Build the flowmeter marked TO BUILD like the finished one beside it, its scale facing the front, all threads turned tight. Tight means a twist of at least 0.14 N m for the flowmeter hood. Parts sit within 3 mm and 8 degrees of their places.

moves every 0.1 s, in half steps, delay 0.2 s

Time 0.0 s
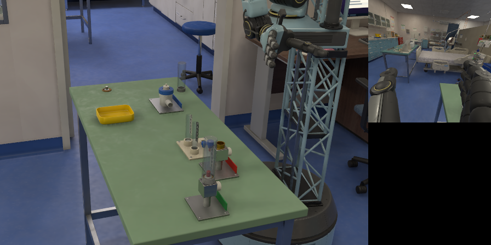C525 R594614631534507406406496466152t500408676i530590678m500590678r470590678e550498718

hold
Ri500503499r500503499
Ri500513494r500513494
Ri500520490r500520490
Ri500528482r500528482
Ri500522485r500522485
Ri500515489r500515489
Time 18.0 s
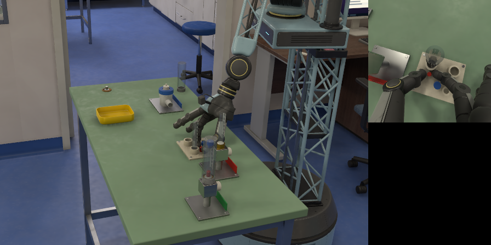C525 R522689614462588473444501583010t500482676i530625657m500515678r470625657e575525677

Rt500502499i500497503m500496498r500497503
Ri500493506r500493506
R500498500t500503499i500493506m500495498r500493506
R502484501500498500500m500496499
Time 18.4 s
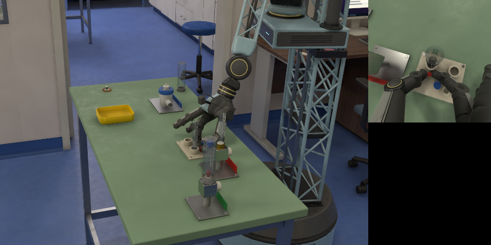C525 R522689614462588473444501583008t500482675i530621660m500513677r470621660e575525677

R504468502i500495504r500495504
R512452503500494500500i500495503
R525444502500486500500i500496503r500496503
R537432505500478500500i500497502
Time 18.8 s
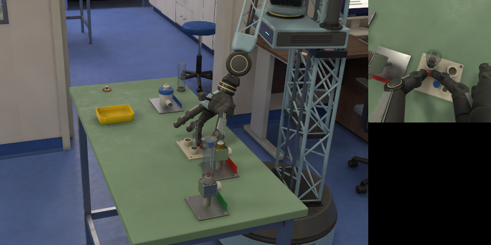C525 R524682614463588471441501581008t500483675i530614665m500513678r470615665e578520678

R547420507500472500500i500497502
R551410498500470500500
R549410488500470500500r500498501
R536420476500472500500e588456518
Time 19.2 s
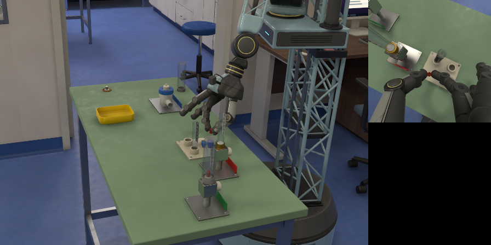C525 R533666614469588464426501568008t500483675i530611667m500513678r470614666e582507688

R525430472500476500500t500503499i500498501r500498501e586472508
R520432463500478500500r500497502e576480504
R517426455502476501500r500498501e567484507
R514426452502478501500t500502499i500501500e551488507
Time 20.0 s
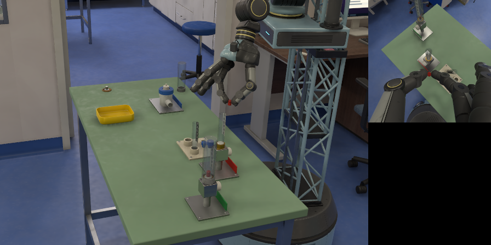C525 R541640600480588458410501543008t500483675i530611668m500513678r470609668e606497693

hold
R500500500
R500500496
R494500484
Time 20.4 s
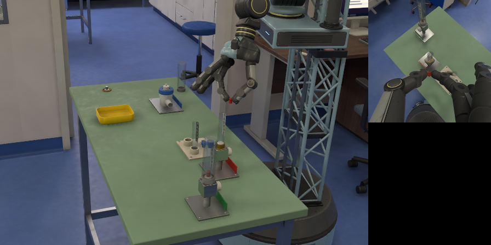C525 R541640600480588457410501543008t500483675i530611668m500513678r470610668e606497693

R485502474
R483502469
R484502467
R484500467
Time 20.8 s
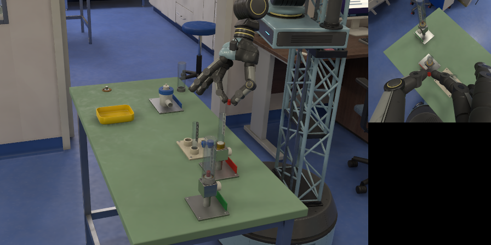C525 R539640595480588458410501543008t500483675i530611668m500513678r470610668e607500690

R482500466
R485502470
R489502476
R494504489
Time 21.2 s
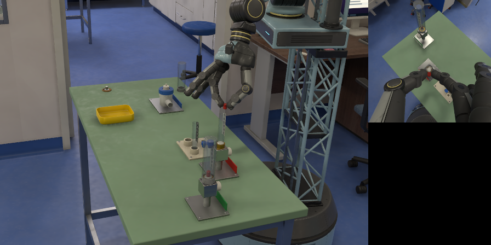C525 R535640588481589458410501543008t500483675i530611668m500513678r470610668e607505685

R497506497
R499508502
R500508500
R500508500
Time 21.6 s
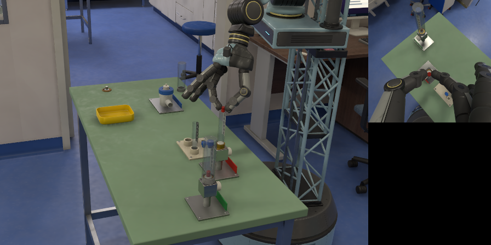C525 R534642587480588458410501543008t500483675i530611668m500513678r470610668e606507684

R500506500
hold
hold
hold
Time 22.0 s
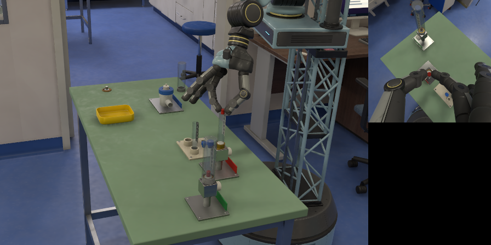C525 R534643587480588458410501543008t500483675i530611668m500513678r470610668e605507683

Rm500498500
R500502500t500501500m500499500
Rt500499500m500501500
hold
Rt500498500
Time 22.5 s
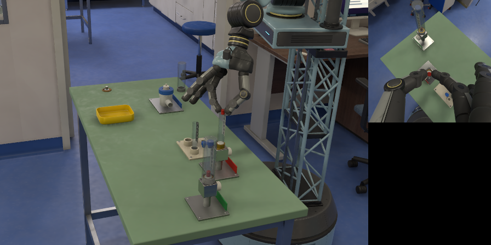C525 R534643587480588458410501543009t500482675i530611668m500514678r470610668e605507683

R501498503t500498500m500501500
Rt500496500m500504500
R501498503t500499500i500503498m500502500r500503498
R506492516t500496500i500508494m500505500r500509494
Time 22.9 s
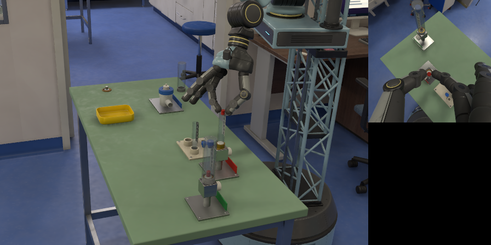C525 R535643587480588457410501543012t500480675i530611668m500516678r470610668e605507683

R514486534t500493500i500510492m500507500r500511492
R514490558497500501500t500492500i500510492m500508500r500510492
R509502571497502503500t500495500i500507494m500506500r500507494
R499514558497502503500e467470536
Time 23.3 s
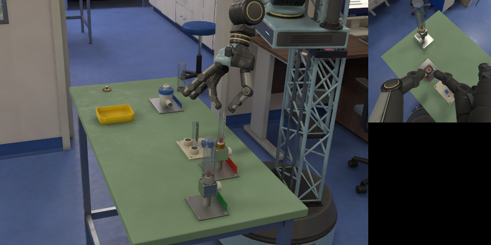C525 R537642595480588456410501543027t500473676i530621660m500524678r470621660e604502688

R495516533497502503500i500502498r500503498e471488516
R493518517m500501500e468496508
R492518514499502502500i500501499e461498510
R488518517497502501500e448498515
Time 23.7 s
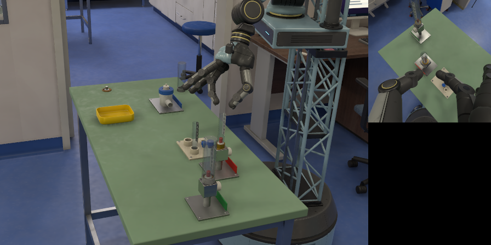C525 R536645602477586455411500545030t500472676i530624658m500526678r470625657e597498694

R491518516497502501500e437496521
R492518518497502501500
R493518517
R492518518497500501500e420504529
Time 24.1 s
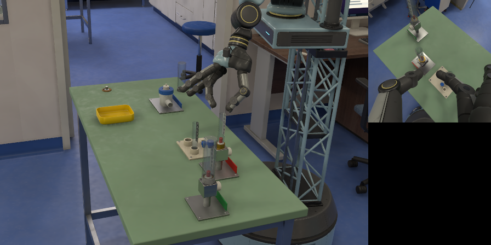C525 R534648604475585454411499546031t500472676i530624657m500526678r470625657e585497698

R492522518497502503500e414510529
R488526519497502503500e415514527
R490528519497502503500e427518519
R490530518497502503500e440520514
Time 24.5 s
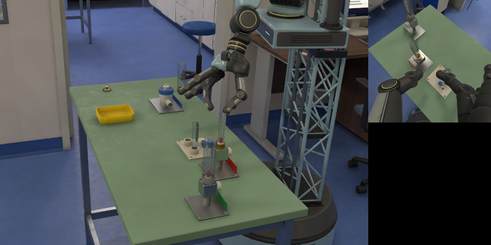C525 R532653608473584453412498547031t500472676i530624657m500526678r470625657e569499703

R492530518497502503500e450520509
R487542525494502504500e446528503
R483566534493504506500
R480586542491504507500
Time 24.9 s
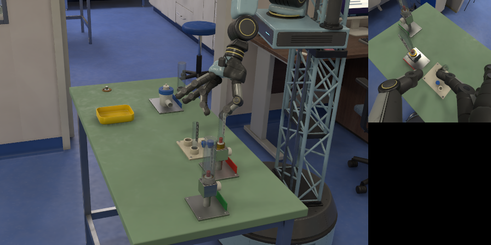C525 R530661613469581451413497549031t500472676i530624657m500526678r470625657e558503705

R479594543491504507500
R481582540491504507500
R487564529493504506500
R491540520496504505500
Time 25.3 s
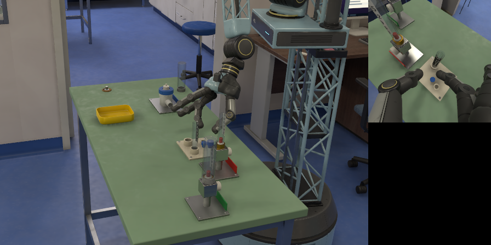C525 R526676620465577447414496551031t500472676i530624657m500526678r470625657e539518704

R496518509
hold
hold
R500514500
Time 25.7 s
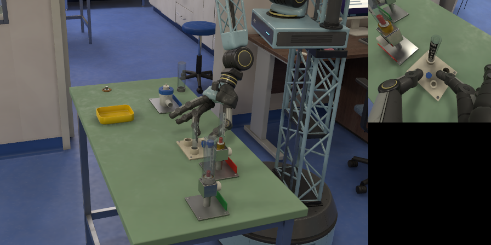C525 R525682622462575446415495553031t500472676i530624657m500526678r470625657e535524703

R498526499
R498530499
R498524499t500501500m500498500
R501518503m500498499
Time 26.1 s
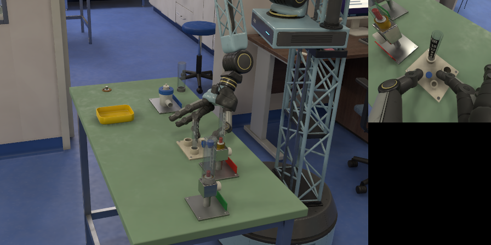C525 R524686622462576447415495553031t500472676i530624657m500526678r470625657e533528702

R499512502t500504499i500497503m500493498r500498502
Rt500502500i500501500m500498500r500500499
Ri500500501m500497500r500499500
Rt500500501i500501499m500502501r500501498
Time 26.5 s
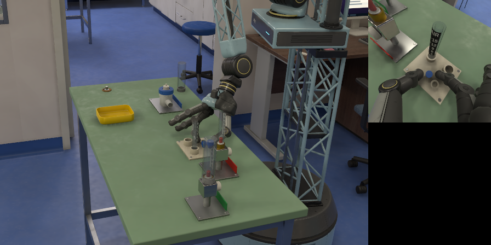C525 R524689622462576447415495553024t500474675i530624658m500522677r470623658e532530701

Rt500501500m500498500r500503497
Rt500501500m500500501r500505495
R502500501t500504500m500496500
R502502501t500505500m500496500
Rm500495500
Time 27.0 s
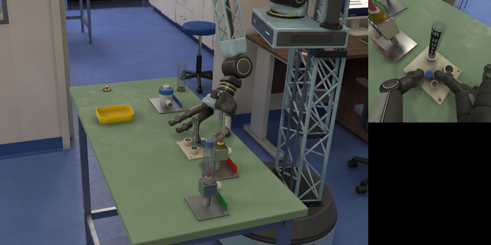C525 R525689622462576446415495553021t500476676i530624657m500520678r470619662e532530701

Rt500501500m500500501
Rt500503499i500499501m500496498r500504496
R500498500t500506498i500493506m500491496r500501500
R500484500t500507498m500490496r500496503
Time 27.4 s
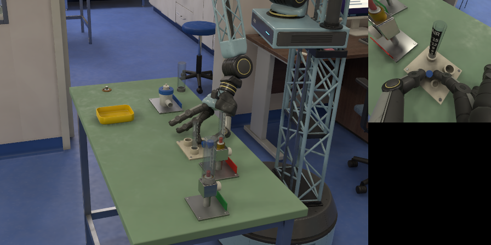C525 R525689622462576446415495553015t500479676i530624658m500517678r470619662e532530701

R501466498500498500500t500505498i500492506m500493498r500494505
R502450494500496500500t500503499i500492506m500497499r500493505
R502438490500494500500i500492506r500494504
R506420481500492500500i500492505m500496499r500498501
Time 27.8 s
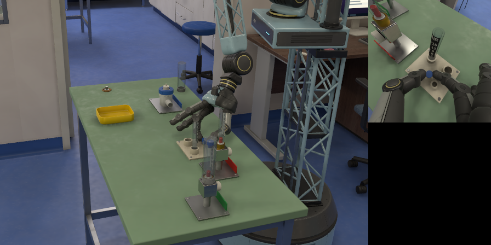C525 R525682622463576446414495551014t500480675i530614665m500517677r470613667e534525703

R512404472500488500500i500495503r500498501e550420530
R517396464500486500500m500495499r500497502e560420528
R519402456500486500500i500499501e562428524
R522410444500488500500
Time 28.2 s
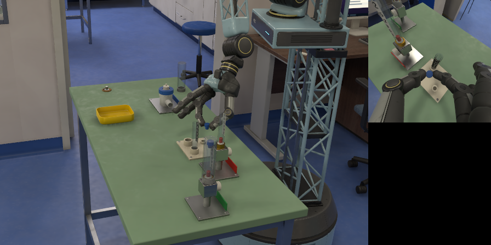C525 R527665617467575443411495545014t500480675i530608669m500517678r470610668e543510709

R528418434500488500500
R533424427500488500500
R533432427500488500500
R527446437500492500500
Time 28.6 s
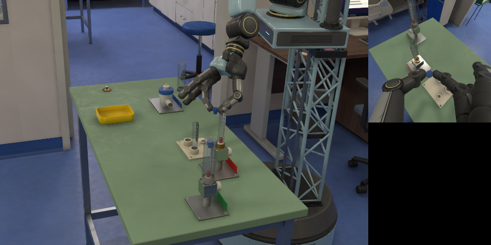C525 R534646602473575440407495536014t500480675i530607670m500517678r470608670e557500709

R521462455500494500500
R510480476
R502492494
hold
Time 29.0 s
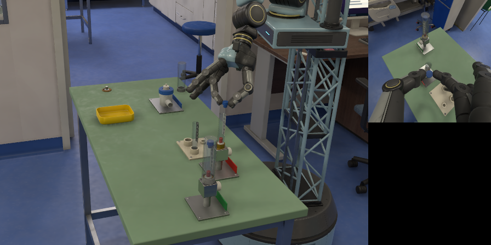C525 R537639594475576439406495533014t500480675i530607670m500517678r470608670e566497707

hold
R495502487
R489504474
R488504467
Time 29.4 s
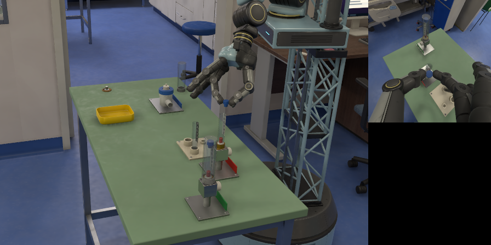C525 R537639592475575439406495533014t500480675i530607670m500517678r470608670e567497706

R491504470
R493504482
R498508495
R497508501
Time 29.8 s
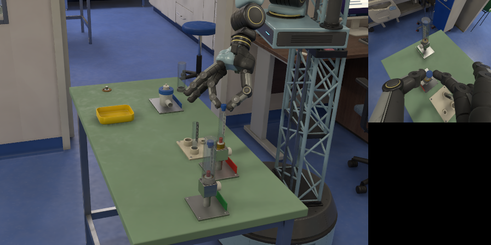C525 R535640587475576439406495533014t500480675i530607670m500517678r470608670e568500702

R499506502
R500506500
R500506500
R500504500
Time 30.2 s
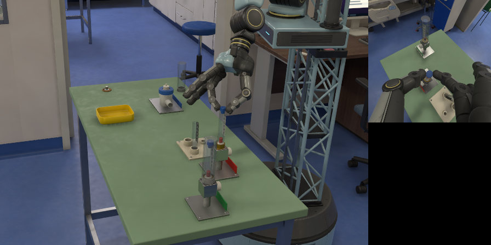C525 R535642587475576439406495533014t500480675i530607670m500517678r470608670e567501701

hold
R502500501
hold
hold
hold
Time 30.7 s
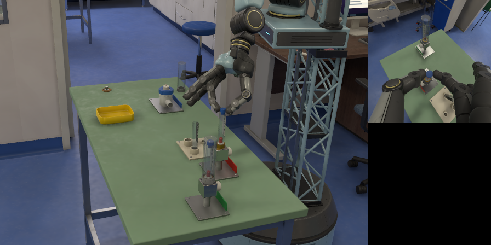C525 R535643587475575439406495533014t500480675i530607670m500517678r470608670e566502701

R499502502t500501500m500498499
R499506502t500499500m500499500
R500506500m500501500
R500504500m500501500
Rt500499500m500501500
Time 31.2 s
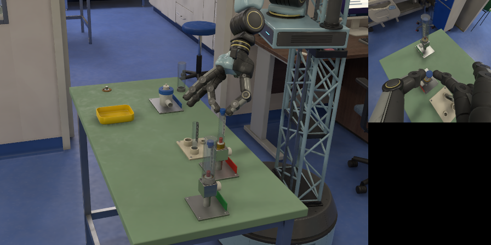C525 R535644587475575439406495533016t500479676i530607670m500517678r470608670e565502701

Rm500502500
Rt500495500i500501499m500505500r500501499
Rt500494500i500509494m500507500r500509494
Rt500495500i500513491r500513491
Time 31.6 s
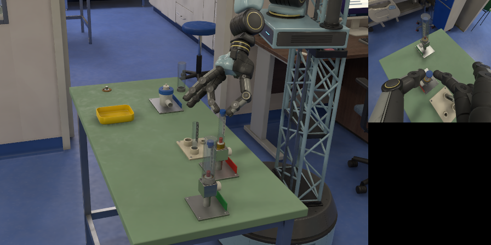C525 R535644587475575439406495533019t500477676i530607670m500520678r470608670e565502701

Rt500499500i500513490m500501500r500513490
R499480502t500497500i500509493m500503500r500508493
R498460504501498498500t500494500i500505496m500506500r500505495
R496452516507492488500t500491500m500509500
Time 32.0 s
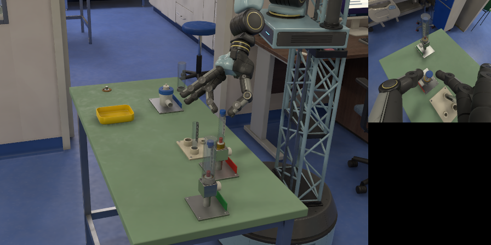C525 R535642587475575439406495532030t500472676i530620662m500525678r470622660e566502701

R492458529513486479500t500489500i500504496m500511500r500502498
R486466538519486476500t500491500m500509500r500502499
R486472542525488476500
R492478538531492483500e559494479
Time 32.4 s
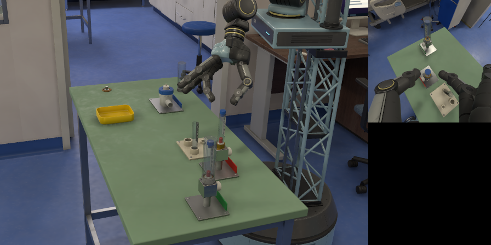C525 R533635592488582444403504526050t500463676i530624658m500536678r470624657e571495706

R493488538537496490500t500498500e555504469
R491494537541498496500e551514461
R491494537543500496500
R489498545544500499500
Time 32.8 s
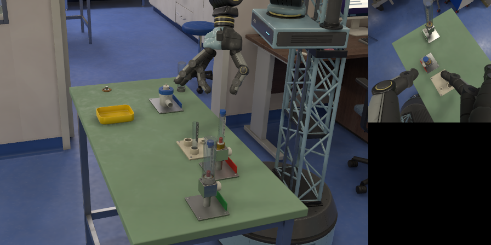C525 R532632600498593464403507523055t500460676i530625657m500538678r470625657e582495701

R487500557541496500500
R484506578535492500500
R481510596529488499500
R477514610520486500500
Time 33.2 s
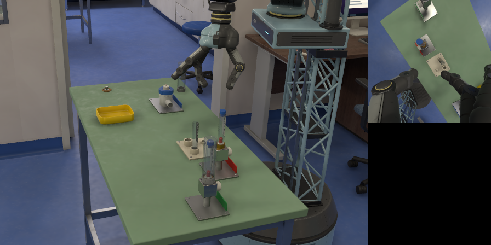C525 R529632612500600490402502522056t500459676i530625657m500538678r470625657e587498696

R478518612511484500500
R479522615506484501500
R478520612503482499500
R479520611503482499500
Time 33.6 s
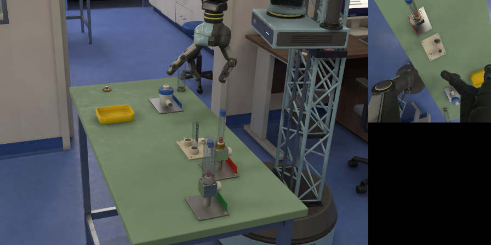C525 R525636635500600499401500511056t500459676i530625657m500538678r470625657e584493703

R479520611502482501500
R481520611502482501500e484476543
R481518611500484500500e482478542
R479518611500484500500e477480544
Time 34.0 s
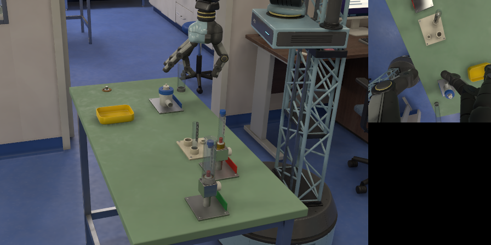C525 R520640661500600500400500496056t500459676i530625657m500538678r470625657e579488713

R478520612503484499500e474484546
R478520612503482499500
R481520611502482501500
R481520611500482500500
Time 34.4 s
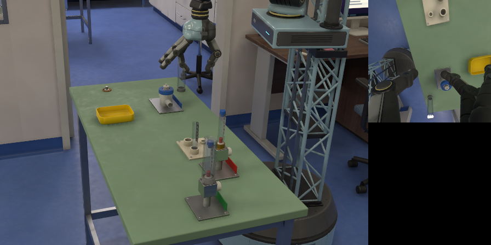C525 R517644681500600500401500485056t500459676i530625657m500538678r470625657e574484723

R480520613500484500500
R479520611503484499500
R479520611503484499500
R481520611502482501500
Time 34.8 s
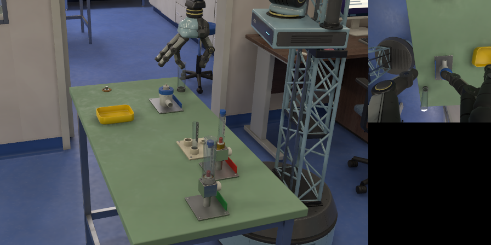C525 R512649706500600500404500472056t500459676i530625657m500538678r470625657e567482733

R480520613500482500500
R481520611500484500500
R479520611500484500500
R479520611502482501500
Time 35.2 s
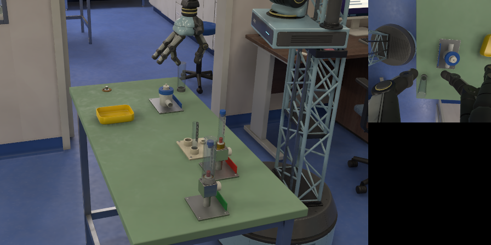C525 R508653729500600499408500460056t500459676i530625657m500538678r470625657e560481744

R482520610502482501500
R486516590503486499500
R490512565501490498500
R494506534
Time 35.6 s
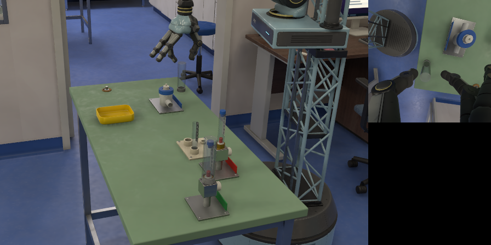C525 R504656748500600500413500450056t500459676i530625657m500538678r470625657e552482756

hold
hold
hold
R502518494
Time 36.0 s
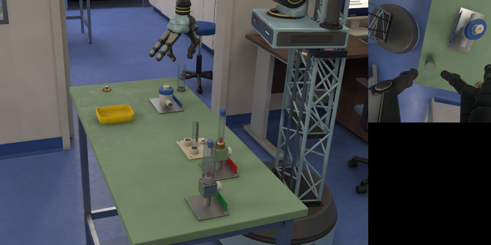C525 R504657752501600500414500448056t500459676i530625657m500538678r470625657e550483759

R506538492t500501500m500498500
R505552493t500505500m500495500
R502554496
R500552500t500505500m500495500
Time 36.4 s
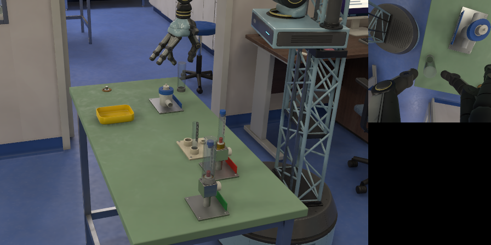C525 R504663751501600500414501448053t500460676i530625657m500537678r470625657e545486757

R500546500t500502500m500496499
R500528500t500508498i500495504m500488497r500497503
Rt500501500i500500501m500498500r500499500
Ri500501499m500502501r500500499
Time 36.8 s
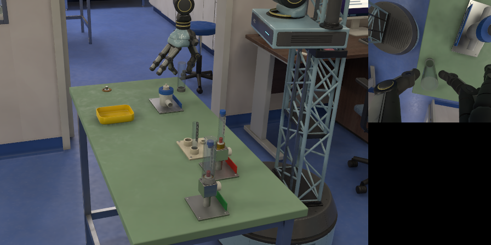C525 R504673751501600500414501449042t500465676i530624657m500530677r470624657e536493756

Rt500498501r500502498
Rt500500501m500499501
Rt500504500m500495500
R502502501t500505500
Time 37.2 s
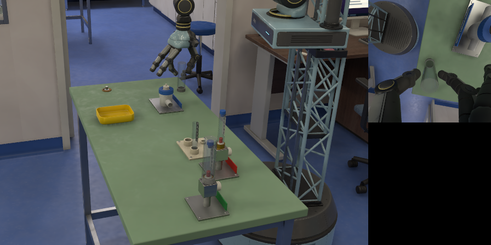C525 R504673751501600500414500448041t500466676i530625657m500530678r470625656e536493756

Rt500505500m500495500
Rt500505500
Rt500501500m500499500
R500496500t500507498i500497503m500488496r500496503
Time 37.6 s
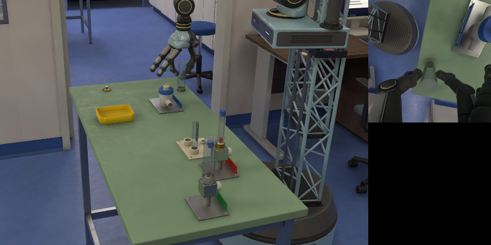C525 R505673751501600500414500448032t500471676i530625657m500526678r470625656e536493756

R500478500t500513495i500494505m500478491r500493506
R500454500500498500500t500516494i500493506m500474489r500493506
R500430500500490500500i500492506m500477491r500492506e566454502
R500412500500482500500t500516495i500492506m500475491r500492506e583446509
